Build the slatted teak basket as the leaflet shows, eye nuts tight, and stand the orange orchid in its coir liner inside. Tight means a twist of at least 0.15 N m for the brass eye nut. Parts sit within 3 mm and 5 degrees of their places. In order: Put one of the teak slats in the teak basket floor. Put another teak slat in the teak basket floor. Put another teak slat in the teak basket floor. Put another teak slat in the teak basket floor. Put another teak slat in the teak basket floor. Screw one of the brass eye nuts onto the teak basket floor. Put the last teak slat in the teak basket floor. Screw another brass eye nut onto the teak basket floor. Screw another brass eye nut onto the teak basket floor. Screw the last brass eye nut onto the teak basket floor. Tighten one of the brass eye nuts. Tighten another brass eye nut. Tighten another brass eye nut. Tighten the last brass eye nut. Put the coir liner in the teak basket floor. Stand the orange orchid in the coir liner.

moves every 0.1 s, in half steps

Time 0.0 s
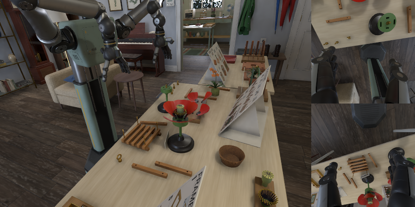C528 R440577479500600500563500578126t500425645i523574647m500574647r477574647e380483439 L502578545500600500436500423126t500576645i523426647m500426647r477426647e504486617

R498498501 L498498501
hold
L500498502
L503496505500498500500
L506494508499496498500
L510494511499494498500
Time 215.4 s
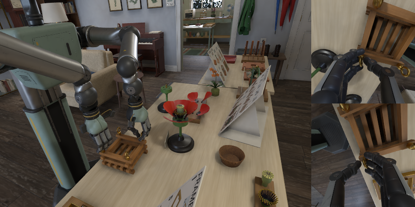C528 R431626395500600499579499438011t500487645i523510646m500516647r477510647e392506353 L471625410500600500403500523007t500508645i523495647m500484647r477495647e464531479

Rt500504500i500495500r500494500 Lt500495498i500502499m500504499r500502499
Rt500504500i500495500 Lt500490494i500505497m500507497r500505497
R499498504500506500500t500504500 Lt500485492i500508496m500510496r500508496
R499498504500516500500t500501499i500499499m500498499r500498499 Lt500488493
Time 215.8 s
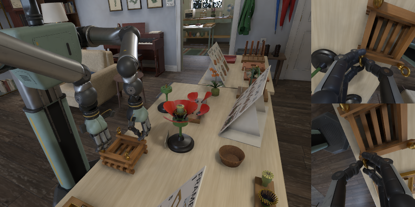C528 R431626395500600499577499437007t500492645i523505647m500516647r477504647e392506353 L472625410500600500403500523000t500502641i523499644m500487646r477499644e464531479

R497498503500534500500t500506497i500497498m500494498r500496498 Lt500493496
R497498505500556500500t500512494i500494497m500491497r500493496 Lt500499500i500499501m500506499r500499501
R499500506500578500500t500513494i500493498m500490497r500492497 L500498502t500501501i500497502m500504499r500497502
R501498504500598500500t500506497i500497499m500493498r500497499e495538485
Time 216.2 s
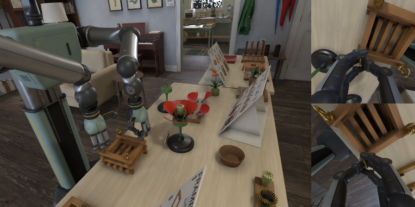C528 R431626396500600500555500416000t500497642i523502644m500513646r477500644e391508351 L471625410500600500403500523000t500501641i523502643m500487646r477502643e464531479

R501498502500610500500t500501500i500501501m500496499r500501501 L499498504500504502500t500499500m500504499r500499501
R502498500500612500500t500502499i500501501m500495499r500501501 L497500503500516502500t500498499
R502498500500612500500t500505498m500494498r500499500 L497500505500534500500
R501498502500612500500t500507496i500498499m500494498r500498499 L496498507500558500500t500497499i500501500e499482498
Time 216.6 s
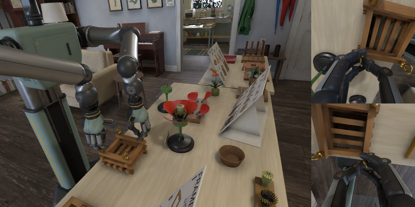C528 R432626396501600500468500405000t500497642i523501645m500512646r477498645e390515348 L471625410500600500406500535000t500503642i523500645m500488646r477500645e464530480

R500498500500614502500t500509495i500497498m500493497r500497498 L496498507500582500500e495474495
R500498500500612500500t500510494i500497498m500492497r500497498 L499498506500600500500e495474495
R500498498500612500500t500511494i500497499 L501498506500610500500t500496498m500505499r500501500
R500498498500612500500m500491497r500498499 L503498505500614500500t500495497i500501499m500506498r500502499
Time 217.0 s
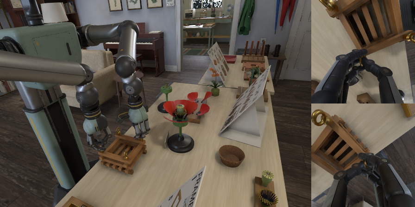C528 R432626395500600499408500461000t500498642i523498643m500512646r477495643e389519347 L471625411500600500452500588000t500503643i523501645m500488646r477500645e463524479

R499498498500612500500e495514495 L503500505500614502500t500493496i500502499m500507498r500503499e488468489
R498498500500610500500e499502498 L503498503500614502500t500491496i500503499
R496496499500614500500r500499500 L503498503498618500500t500490495i500503499m500508498r500503499
R496498499500612500500i500499499 L504498501498614500500t500489494i500503499m500509497r500503499
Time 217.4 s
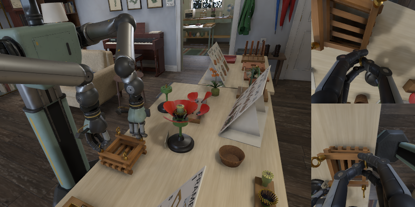C528 R432626394500600499409500542000t500499642i523496643m500512646r477494642e388521346 L472625411499600499536501593000t500501642i523503644m500487646r477503644e460517477

R496498499500612498500m500490496e493514494 L502500500500614500500
R498498500500608498500r500499500 L502500500500612500500t500489494i500503499m500511496r500503499e484488482
R498498501500610500500 L500498500500614500500e492500490
R497498503502610500500 L498498500500614500500e497510493
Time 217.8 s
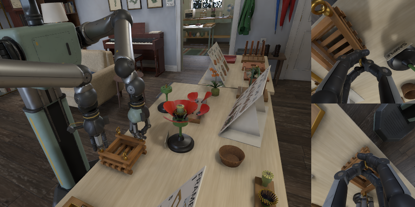C528 R431626394500600499469501595000t500499642i523496642m500513646r477493642e386524344 L473625410499600500593501536000t500501642i523506643m500487646r477506643e458513475

R497498503500612500500 L498500500500616500500e497512493
R499496504500612500500e500504500 L496500499500614500500e497510493
R499496506500612498500 L494498499500614500500e501516496
R501498506500614498500e503494503 L492498498498618500500e501514496
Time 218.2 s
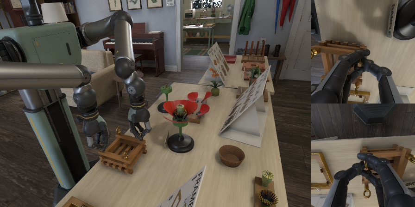C528 R430626394500600500549500587000t500499642i523495642m500512646r477493642e385526343 L473625410499600500588501453000t500501642i523507642m500488646r477507643e458515474

R501498506500614500500t500510494m500491497e507488506 L490500498498618500500m500511496e499508496
R501496506500612500500 L490500500498616500500e499508496
R501496506500612500500 L490500500500616500500e499510496
R503498507500612500500 L490500500500614500500e499510496
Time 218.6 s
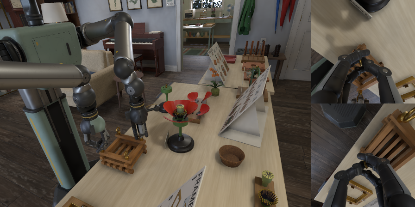C528 R430627394500600500595500531000t500499642i523495642m500512646r477493642e385525344 L473625409500600500531500405000t500501642i523507642m500487646r477507643e458516474

R504498507500606500500 L491500502500614500500e500508498
R504496507500588500500 L491500504498614501500m500512496e502504500
R505496505500556500500t500509495i500501501r500501500 L493500504498616501500t500489494e500498500
R503498503500510498500t500500498i500508502m500495498r500509502 L493500504498616501500e498494500
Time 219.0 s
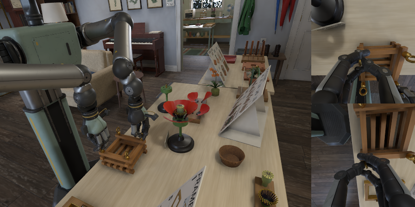C528 R430626395500600499591500459000t500499642i523496642m500512646r477493642e386527344 L471625409500600500439500421000t500500642i523507642m500487647r477507643e458516474

R503498503500480498500t500489502i500516504m500501500r500516503 L495500505498616500500e500500500
R503498503500482500500t500483503i500517503m500504500r500522504 L495500505498614500500
Rt500483504i500515503 L497500505500608502500
Rt500489502 L499500504500592502500
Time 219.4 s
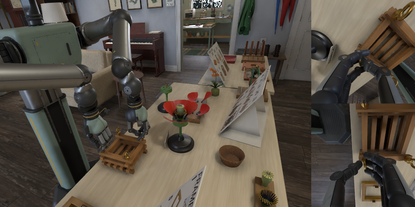C528 R431626395501600500595499467010t500487644i523512646m500514646r477512646e386527344 L471625410500600500400500493000t500500642i523507642m500487647r477507643e457512473

L500500502500558500500t500493496m500508498
R498498501 L500500502500510500500t500499499m500501500
L500500500498474501500t500501500i500499500m500499500r500499500
R500498502 L502500500498458501500t500502500i500497501m500499500r500497501
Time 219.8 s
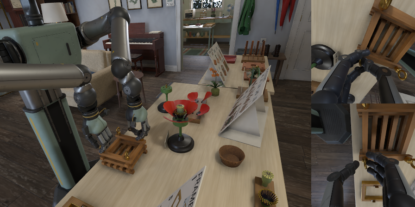C528 R431626395501600500595499467017t500482645i523516647m500516646r477516647e386527344 L471625410500600500400500508000t500501643i523507642m500486647r477507643e456511473

L500500502500456500500t500503500i500496501m500498500r500496501
L500498502500456500500t500503500i500496501m500498500r500496501
R498498501498492500500 L500492500500456500500t500506501i500494501m500495500r500494501
R498498501498476500500 L500484502500452500500t500512501i500486502m500493500r500486502
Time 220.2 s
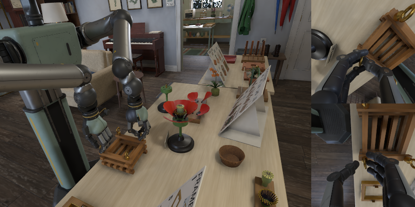C528 R431626395501600499595499470017t500481645i523516647m500516646r477516647e386527344 L471625410500600500403500476003t500504643i523502643m500484647r477503644e457513474

R499498504500464500500 L500476502500442500500t500517501i500484502m500491500r500484502
R500498502500460500500 L500472502500426500500t500513501i500485502m500494499r500485502
R498494501500456500500 L500474502500410500500t500507501m500498500
R498484501500454500500e500480502 L501482502500398500500i500495501m500501500r500495501
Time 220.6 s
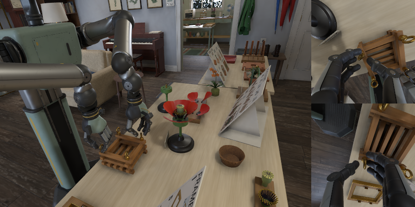C528 R431626395501600500600499498017t500481645i523516647m500516646r477516647e386527344 L471620409500600500429500430024t500518644i523486646m500476646r477486646e460514477

R500476502500444500500e503458507 L501490504500388500500m500502500r500497501
R500472502498426500500e504452509 L501496504500386500500m500503500
R500474502498410500500e501460506 L501498504500388500500m500503500
R501480502500398500500 L499498504502386500500m500503500e503528497
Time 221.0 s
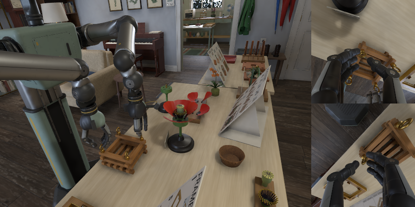C528 R431621395501600499587499550017t500481645i523516647m500516646r477516647e386518345 L472618410500600500505500400022t500519645i523484646m500479647r477484647e462521479

R501490502500394500500 L498500501502386500500m500503500e499514496
R501496502498390500500 L500500502500384500500m500503500e499502498
R499498504498388500500 L499498504500384498500m500503500e499500498
R501496504498390500500e505500503 L499496504500386498500e500506498
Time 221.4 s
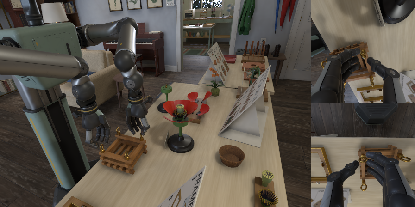C528 R431620395501600500524500597017t500481645i523516647m500516646r477516647e386514346 L472618410499600500578500438019t500519645i523484646m500482647r477484647e463522479

R500498502498390500500 L497498503500386500500e500504500
R500500502500392500500 L499500504500388500500e499502498
R501498502500392500500 L499498504500388500500e500508498
R499498504498388500500 L499498504500384500500e500502500
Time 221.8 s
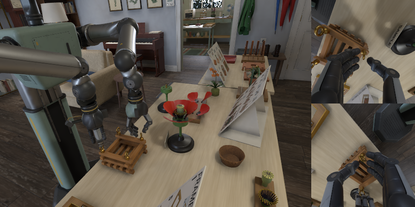C528 R432620395501600500455500589017t500481645i523516647m500516646r477516647e387513347 L472618410499600500600501507018t500519645i523484646m500483646r477484647e463523479

R499498504498390500500 L501498504500386500500e499502498
R499498504498392500500 L499498504500388500500e500502500
R499498504500392500500 L497498503500386500500e500500500
R497500503500390500500 L497498503500386500500e499500498
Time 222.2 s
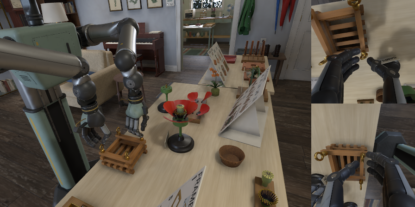C528 R432620395500600499402500517017t500481645i523516647m500516646r477516647e388509348 L472619410499600499551501586018t500519645i523484646m500483646r477484647e463522480

R499498504500390500500 L497498503500386500500e500504500
R497498503498390500500 L497498503500386500500e499502498
R499498504499390498500 L499500504500386500500e499500498
R499498504500390500500 L498502501500386500500e499508496
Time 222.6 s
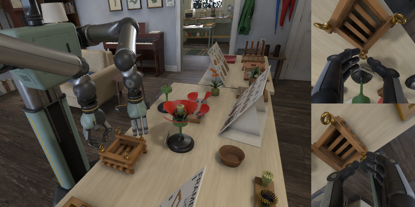C528 R432620395501600499420500440017t500481645i523516647m500516646r477516647e388506350 L472618410500600499469501595018t500519645i523484646m500483646r477484647e463522480

R499498504500390500500e502498500 L495508503500388500500
R498498501500392500500e496514491 L498516501500394498500
R498500501498390500500 L500524502500402500500t500498500i500502500m500503500r500503500
R497502503499390498500 L498526501500424500500t500496500i500504500m500505500r500505500
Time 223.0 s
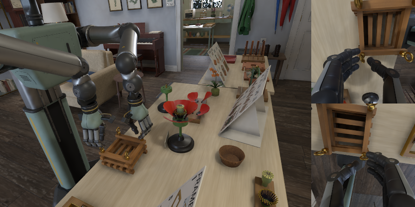C528 R431620395500600499490499401017t500481645i523516647m500516646r477516647e388506350 L471622410500600500411500545017t500518645i523485646m500483647r477484647e464529480

R497508503500392500500 L499520504500450500500r500505500
R497516503500396500500 L497510503500478500500t500496500i500504500m500505500r500505500
R500522502500404500500t500503500i500497500m500498500r500497500 Lt500496500i500504500m500499500r500505500
R500524502500424500500t500505500i500495500m500496500r500495500e516504510 Lt500496501i500504501m500499500r500505500
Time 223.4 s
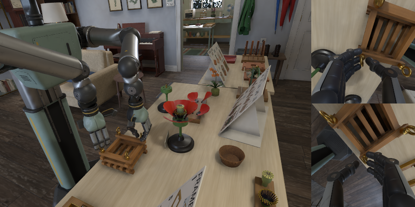C528 R431623395501600499562499422017t500482645i523516647m500516646r477516647e390506352 L472625410500600500403500523009t500514645i523489646m500487647r477490647e464532480

R497522503500450500500i500494500m500500501e514504510 Lt500496501i500504501r500505500
R497510503500476500500t500505500i500494500m500501500r500495500 Lt500496500i500505500r500505500
Rt500505500i500494500r500495500 Lt500494500i500505500
Rt500505500i500494500r500495500 Lt500498499i500501499m500502499r500501499
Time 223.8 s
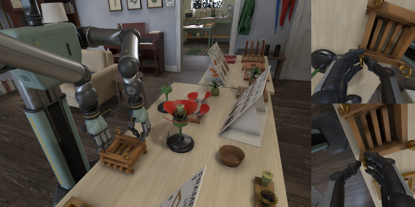C528 R431626395500600500579500438012t500486645i523510647m500516647r477511647e392506353 L471625410500600500403500524007t500510645i523493647m500486647r477494647e464532480

Rt500505500i500495500r500495500 Lt500494497i500502498m500504498r500502498
R500498502498502500500t500505500r500495500 Lt500489494i500505497m500508497r500505497
R498500501498512500500t500503500i500499500r500499500 Lt500485491i500508496m500510496r500507496
R497498503500526500500t500504498i500496498m500496499r500498499 Lt500488493m500509497r500506497
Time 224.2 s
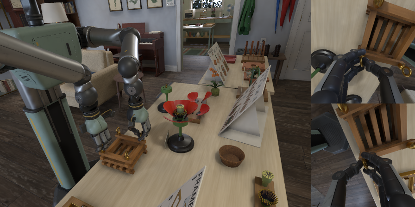C528 R431626395500600499576499435007t500492645i523505647m500516647r477505647e392506353 L472625410500600500403500524000t500502642i523498644m500488646r477499644e464532480

R499498506500550498500t500510495i500494497m500492498r500495497 Lt500495498i500502500m500506499r500502500
R499498506500572500500t500515492i500491496m500489497r500491496 Lt500501501i500497502m500504499r500498502
R501498504500592500500t500515492i500492497m500490497e495534485 Lr500497502
R501498502500608500500t500511494m500491497 Lt500499500i500498501m500505498r500499501
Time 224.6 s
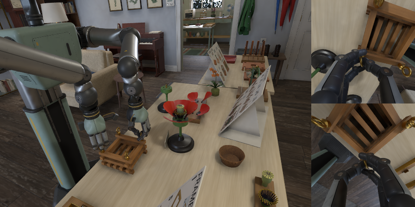C528 R431627396500600499535499406000t500499642i523497644m500513646r477499643e391511350 L471625410500600500403500524000t500503642i523499644m500488646r477500644e464532480

R502498500500614500500t500509495i500496499m500490496r500497499 Lt500498499
R502498500500616500500m500489496 Lt500497499i500501500m500505499
R501498502500616500500 Lm500504499
R500498500500614500500r500499500
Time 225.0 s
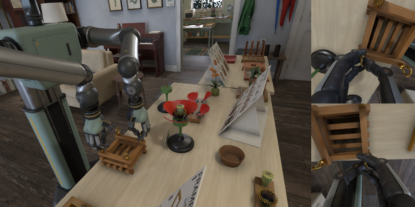C528 R432627396501600499462499408000t500499642i523494643m500513646r477496643e390516348 L471625410500600500403500524000t500504643i523499645m500489646r477500645e464532480

R500498500502616500500t500509495m500491497 Lt500495498m500504499r500501500
R500498498502616500500 Lt500493496i500502499m500505498r500502499
R499498498500614500500m500491497e497514495 Lt500491496m500506498r500503499
R496498499500616500500t500510495i500499500 Lt500490495i500503499m500507498
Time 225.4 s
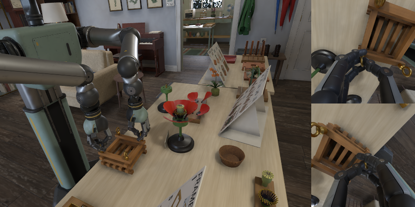C528 R433627395501600500402500480000t500499642i523493643m500513646r477495643e388520346 L471625410500600500403500524000t500503642i523500644m500490646r477501644e464532480

R496498499500616500500e500504500 Lt500489494i500503498m500508497r500503498
R496498499500616500500 Lt500489494
R494498499502614500500m500490497r500499500 Lt500488494i500503499m500509497r500503499
R494498499502614500500e493514494
